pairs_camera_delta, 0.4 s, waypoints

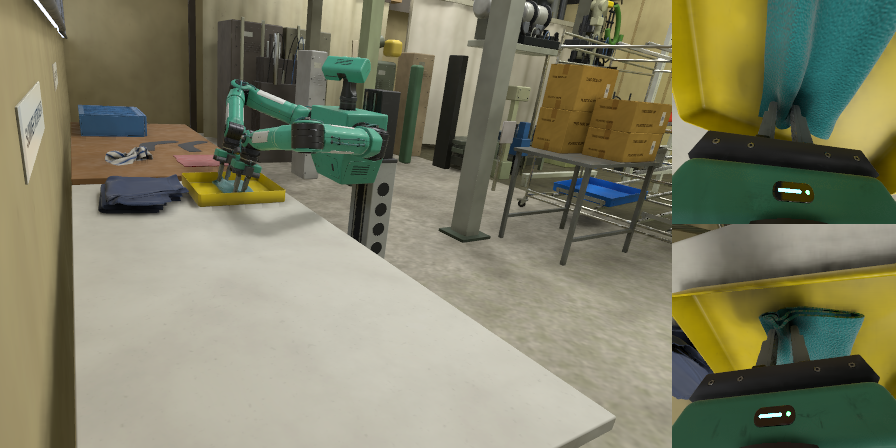R -483 -191 1916, -28 95 15, 81 14 57, 20. L -379 -125 1754, -32 92 21, 81 15 57, 20. Base. Camera 513, 9 -94 -32

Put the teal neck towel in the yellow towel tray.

R: position x=-6 y=+2 z=-3 rotation rx=+2.7 ry=+1.7 rz=-4.1 grip=+5 | L: position x=-6 y=+3 z=-3 rotation rx=+3.0 ry=+1.8 rz=-4.6 grip=+4 | base forward=+0 left=+0 turn_left=+0.0
